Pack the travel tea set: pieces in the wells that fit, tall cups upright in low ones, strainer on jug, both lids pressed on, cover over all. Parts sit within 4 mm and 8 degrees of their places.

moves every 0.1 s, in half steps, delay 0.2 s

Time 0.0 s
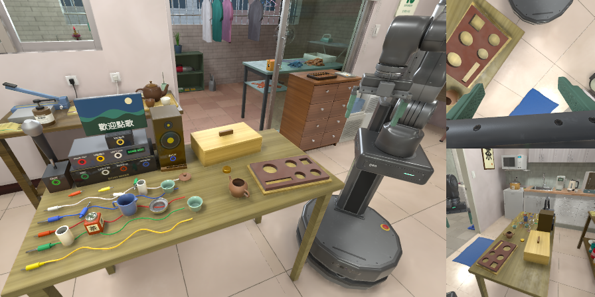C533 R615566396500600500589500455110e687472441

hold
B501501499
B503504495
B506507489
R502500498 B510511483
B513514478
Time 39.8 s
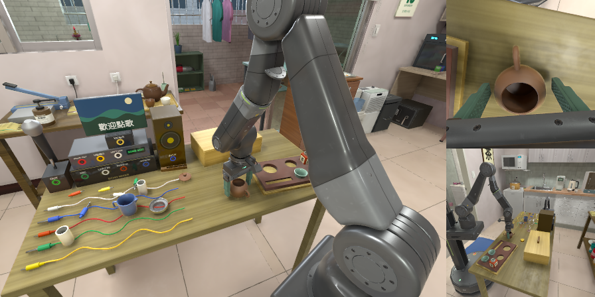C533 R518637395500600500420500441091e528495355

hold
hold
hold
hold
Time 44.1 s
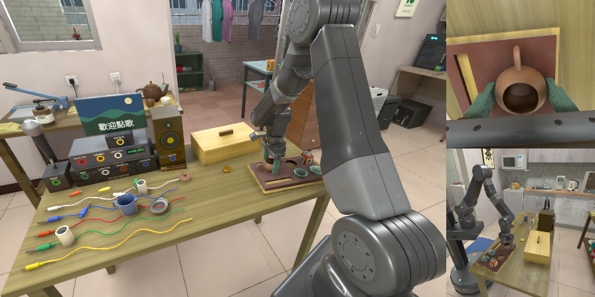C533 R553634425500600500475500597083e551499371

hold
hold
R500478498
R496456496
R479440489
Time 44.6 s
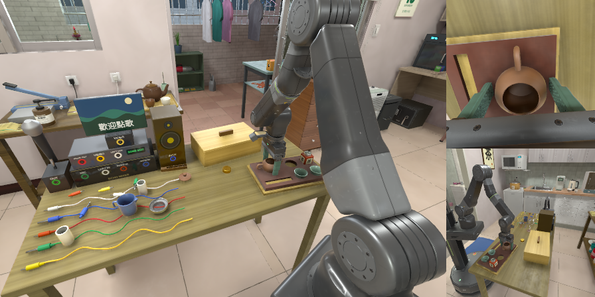C533 R553634425500600500475500597083e551499371

R457438481
R421452468500502500500
R392474454500504500500
R378488449500504500500
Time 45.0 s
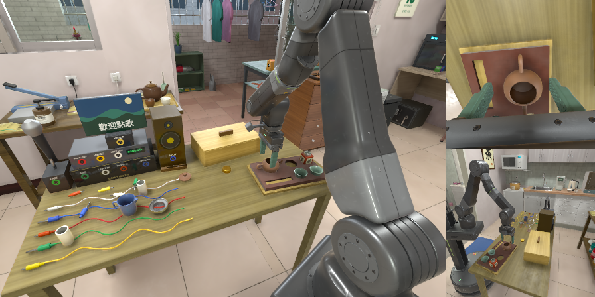C533 R546621422500600500475500597083e550493363

R378494449500504500497
R378496449500504502497
R378498449500504502497
R378498449500504502497
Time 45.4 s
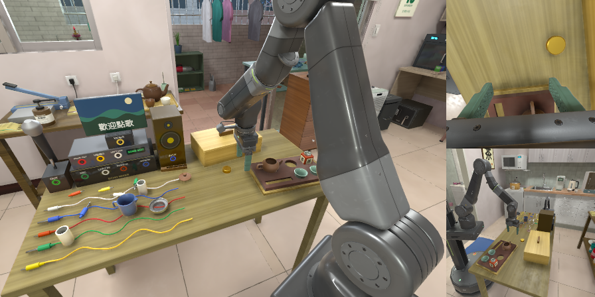C533 R520619411501600500478500598083e539490354

R378498449500504500500
R378496449500504500500
R378498449500504502500
R380498451500504502500
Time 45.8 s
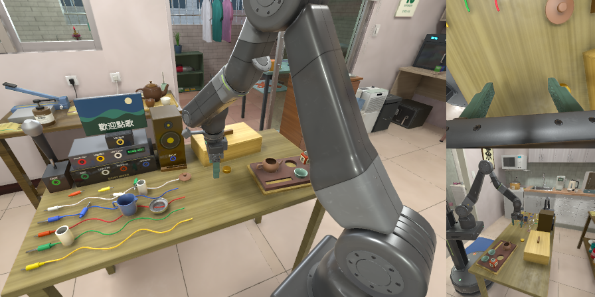C533 R493619400501600500481500598080e526491346

R380496451498504502500
R378496451498504502500
R378498451500504502500
R380498451500504502500
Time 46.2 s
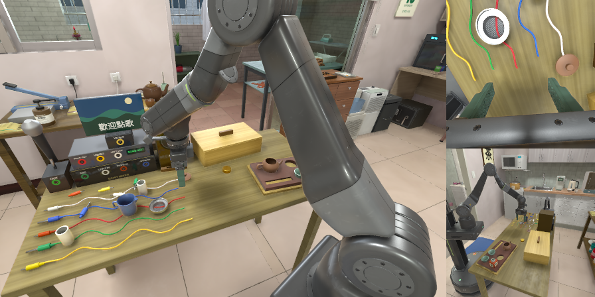C533 R466618389501600500484500599080e513496340

R382498450500504500500
R386502452500504500500
R397508457500504502497
R430516471
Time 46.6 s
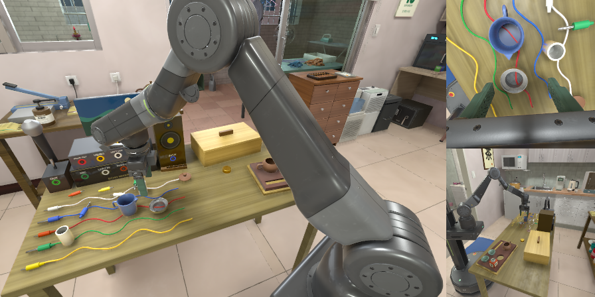C533 R439618378501600500487500599080e500503333

R465520485
R490514495
hold
hold
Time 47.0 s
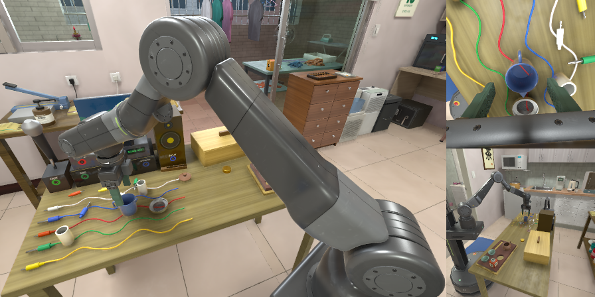C533 R425622372501600500489500599077e491512330

hold
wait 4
R504498502
R504498504
hold
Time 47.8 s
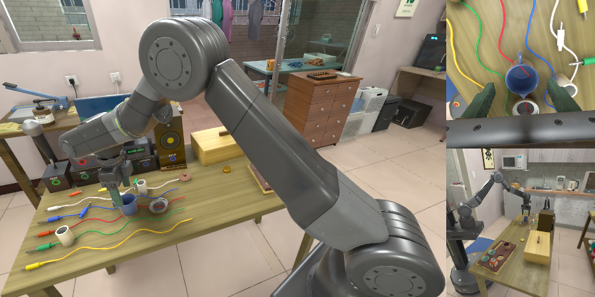C533 R425622372500600500489500599077e490512330

hold
hold
R502510500500502500500
R502522500
R502536500
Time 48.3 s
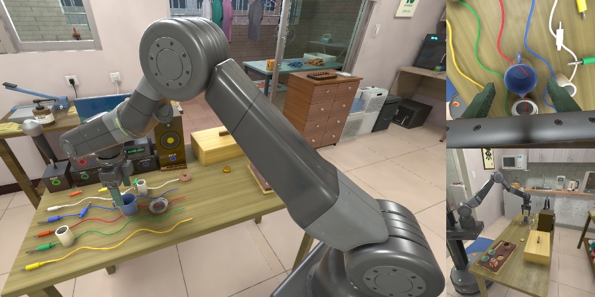C533 R425622373500600500489500599077e490512331

R502542498
R502538498
R502526500
R502510500
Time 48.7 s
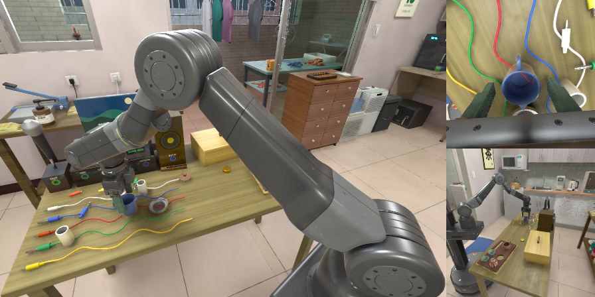C533 R425631372501600500489500599077e488516332

R504502500
hold
R502498500500500502474
hold
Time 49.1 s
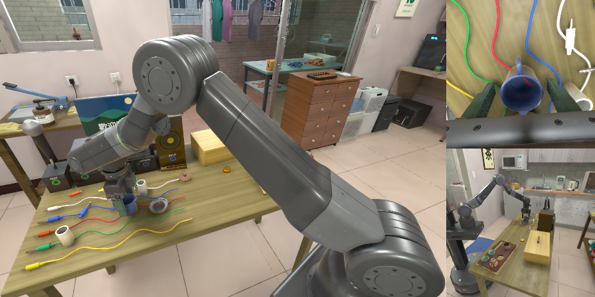C533 R426634372500600500489500599077e487518332

hold
hold
hold
hold
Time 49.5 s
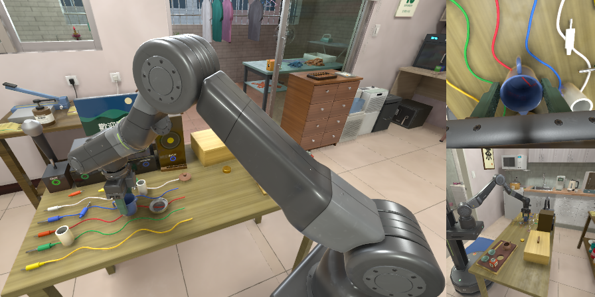C533 R425633372500600500489500599056e487517332

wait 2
R504480502498498500500
R512460505498494500500
R545452517500476500500
R578456528502454500500
R599464539500440500500
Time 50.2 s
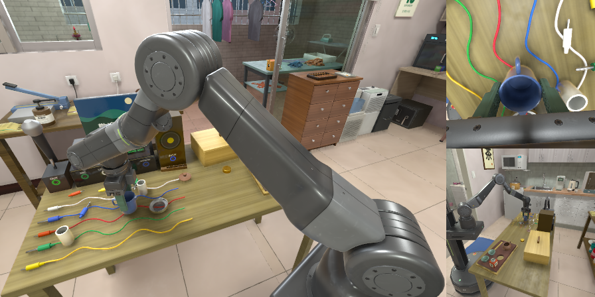C533 R426630373500600500487500599056e489515332

R609476542500434498500
R614484544500432498500
R613486542500430500500
R613486542500430500500
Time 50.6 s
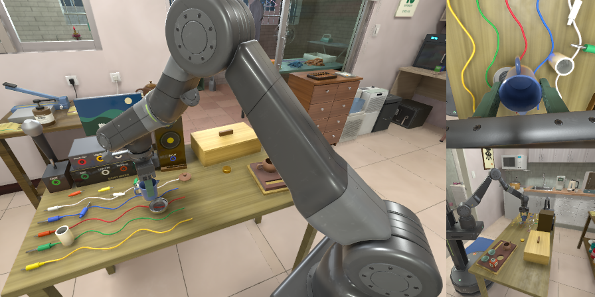C533 R446622381500600500448500585056e501504335

R614486544500432498500
R614486544500432498500
R613486542500430500500
R613486542500430500500
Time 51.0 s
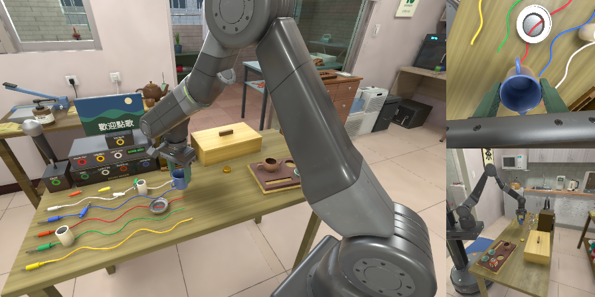C533 R471619391500600500412500548056e514496341

R612486544502430498500
R612486544502430498500
R611488542500430498500
R611488542500430500500
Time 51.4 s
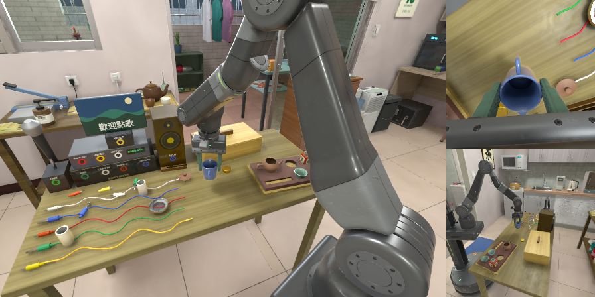C533 R495617401500600500400500497056e527491345

R611486542500432500500
R613486542502432498500
R613486542502430498500
R611486542500430498500
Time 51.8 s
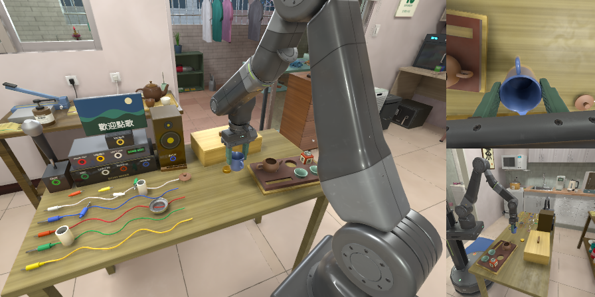C533 R520614410499600499415499447056e539488350

R610488544500430500500
R611488542500430500500
R611488542502430498500
R611496542502430498500
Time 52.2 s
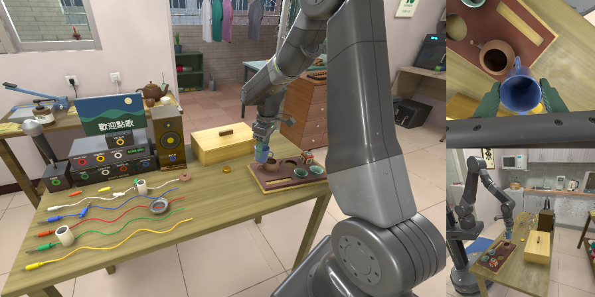C533 R545612420499600499454499411056e551488355

R607510540500434498500
R589538534500444500500
R566562525502456500500
R535560513502476500500
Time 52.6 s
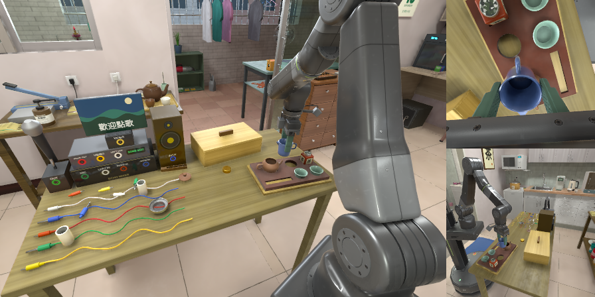C533 R569611430500600499504499400056e562490362

R512542503502492498500
R502520498
hold
hold
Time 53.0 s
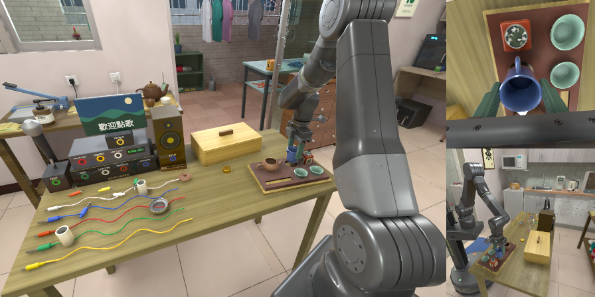C533 R579624434500600500525500403056e566497371

hold
hold
R498498496
R496498494
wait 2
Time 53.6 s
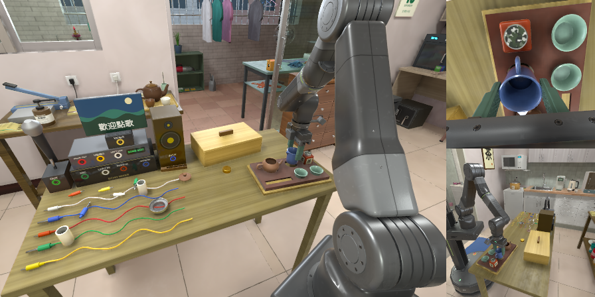C533 R578624434501600500525500403056e566498372

hold
R502510498500500502500
R502522498
R500526498
R498522498
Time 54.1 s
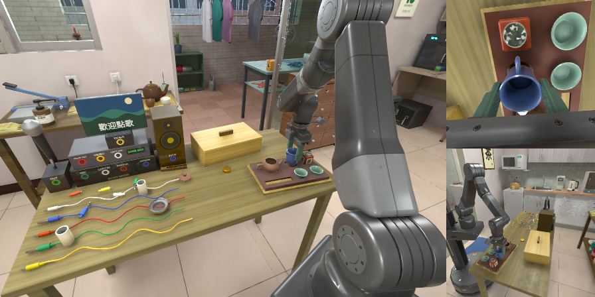C533 R578625433500600500525500403056e566498372

R500514498
R500504498500498500512
R500500496
hold
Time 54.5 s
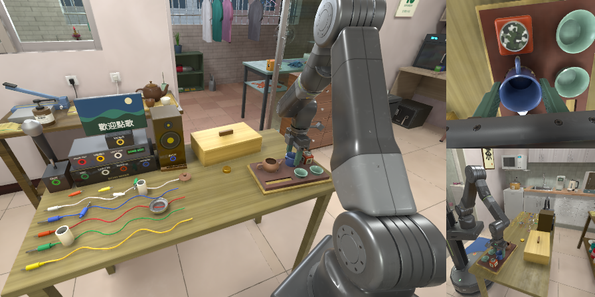C533 R578630434500600500525500403056e566501375

hold
hold
hold
R500478498
R496456498500502500497
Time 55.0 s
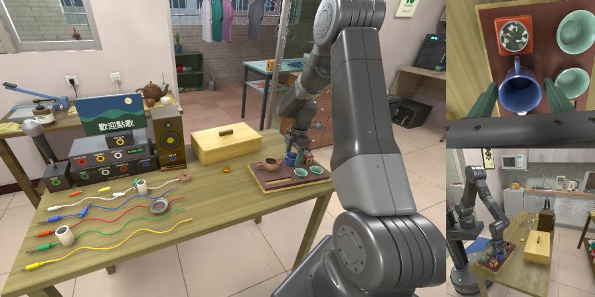C533 R578631433500600500525500403068e566501375

R470436496500512504500
R437432495499524508500
R401450493499536512495
R375474493499546516489
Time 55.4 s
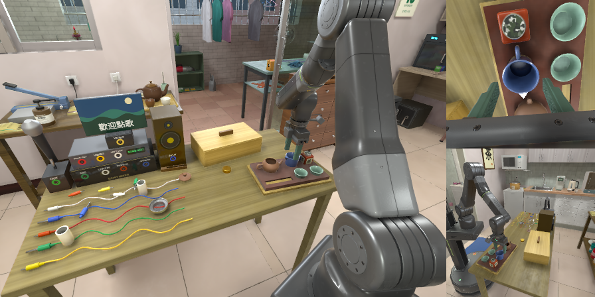C533 R574621433498600500519500402065e565497370

R365488494499550516500
R365496494501550518494
R365498494505552518500
R365498494505552518495
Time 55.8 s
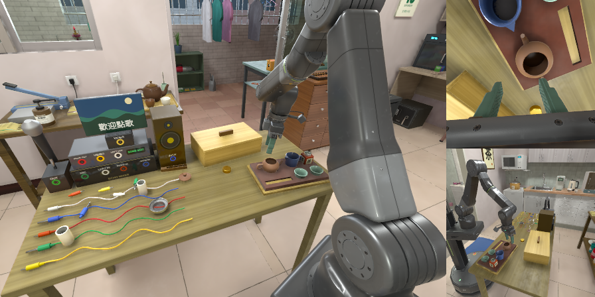C533 R547615432487599502485500401048e556493364

R365496496507550518500
R367498496509550515494
R367498496511552515500
R369498498511552513494
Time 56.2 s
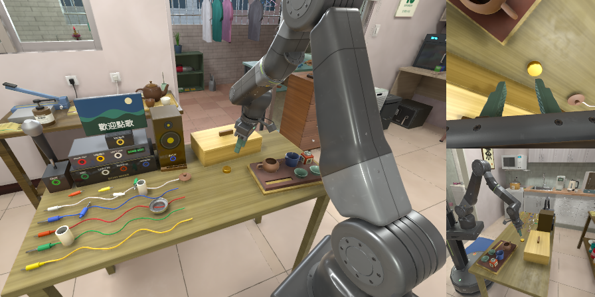C533 R517615431478597514448500415037e544492360

R374496499513548513500
R380498499513546511495
R388504498513546509500
R392510498515544509500
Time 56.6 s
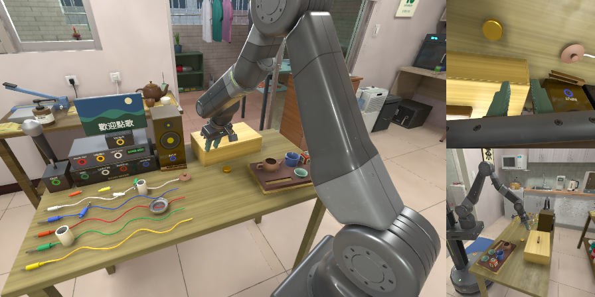C533 R489615431478593530420501440026e530494354

R402528497515540507496
R418556498510534505500
R444568500508524505500
R474560500504512504500
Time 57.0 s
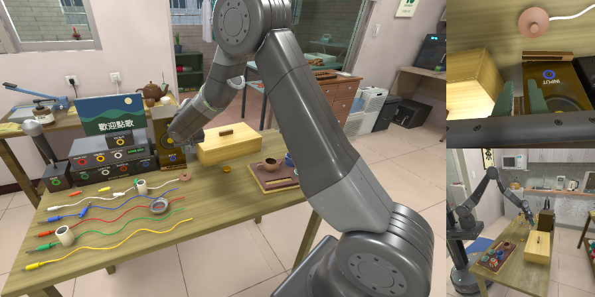C533 R466619430486588545405501468022e515501351

R496540498
hold
R504502500
hold
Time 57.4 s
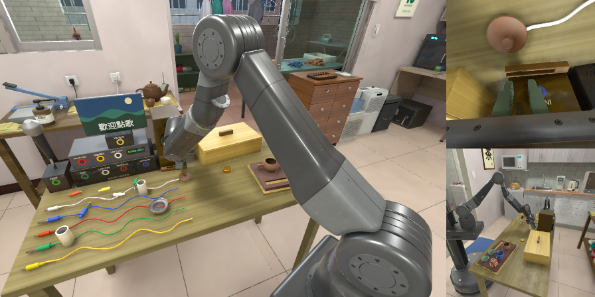C533 R460631430488587548403500476022e506511355

hold
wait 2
R504500502
hold
hold
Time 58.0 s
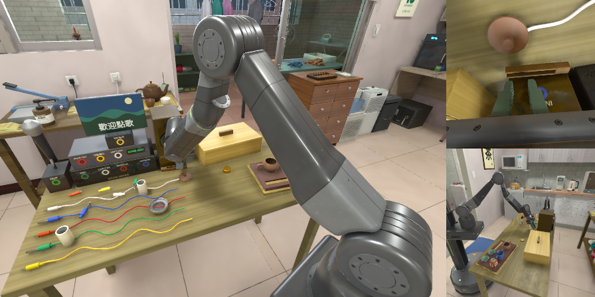C533 R460631430488587548403500476022e506511355

R502498500502500500500
hold
hold
R498508504498500500500
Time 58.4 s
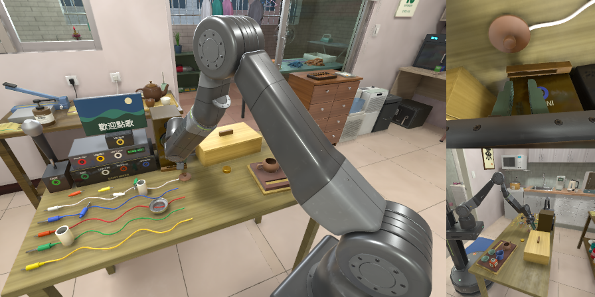C533 R461631431488586549403500476022e506512356

R497518512496500498500
R497524514494500498500
R497524510
R498520504
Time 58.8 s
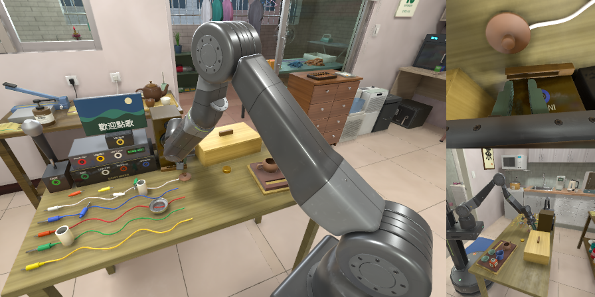C533 R460634432489588547403500476022e505514357

R500514502500500500500
R502506500
hold
hold
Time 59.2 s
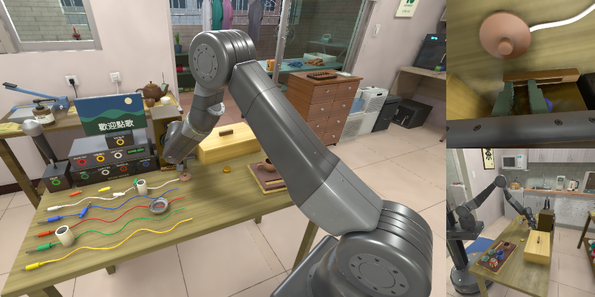C533 R459638434489588546403500476022e503517359

R495504490500498500500
R489504483500496500500
R482504473498494500500
R478506468498494498500
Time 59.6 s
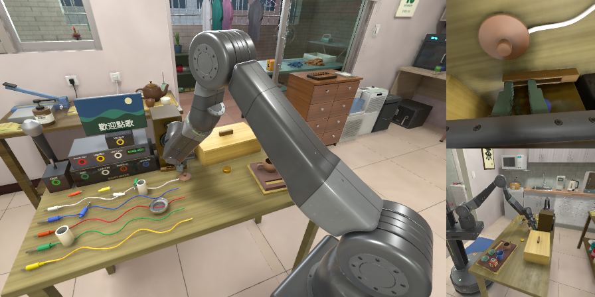C533 R459638433488588546403500475022e503517359

R475504464500492500500
R475504464500492500500
R477504462498494500500
R477504464498494500500
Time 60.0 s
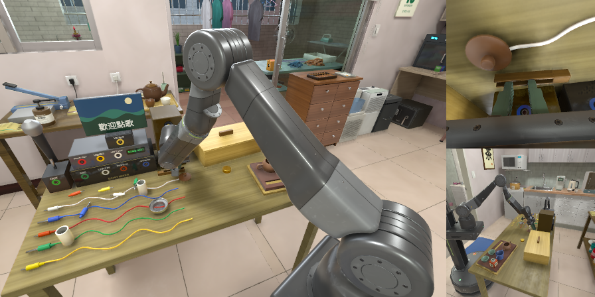C533 R454638426486588546405500470022e501517355

R477504464498492500500
R479504461500494500500
R481504461500494500500
R502498502500500500500
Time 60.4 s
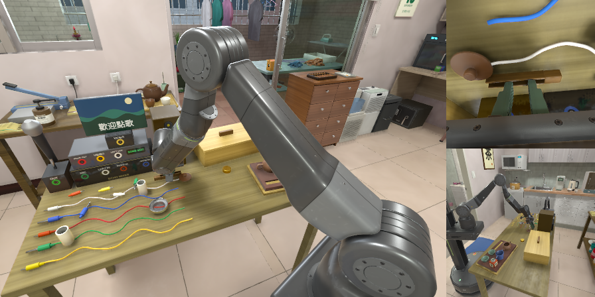C533 R449638418484588544406500466022e498516351

R502498500
hold
hold
hold
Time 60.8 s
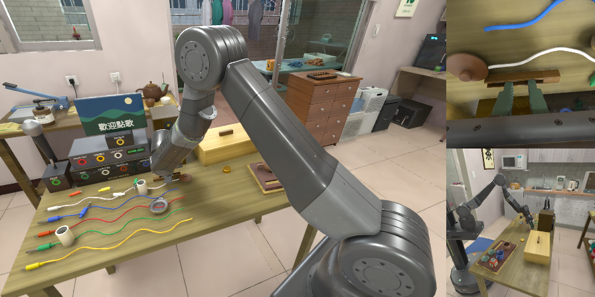C533 R448638417484588544406500465022e498515350

R502480498500502500500
R504462494498508500500
R511458479492526501500
R519464464484548503500
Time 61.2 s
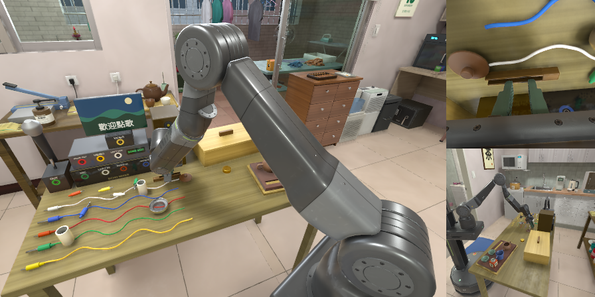C533 R448635417484588544406500466022e499514350

R519476460480558505500
R516486467478560506503
R512494477478562508500
R509496483481562511500
